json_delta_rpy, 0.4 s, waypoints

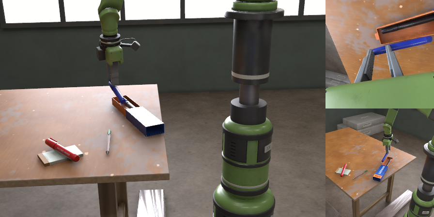R 432 -116 80, 2 -19 -98, -36 92 -18, 31. Camera 294 1181 457, -2 -94 -34, -100 3 -2

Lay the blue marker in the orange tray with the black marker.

{"arm": {"position": {"x": -23.3, "y": 28.5, "z": -61.1}, "rotation": {"roll": 9.5, "pitch": 5.7, "yaw": 1.6}, "grip": 0.25}}
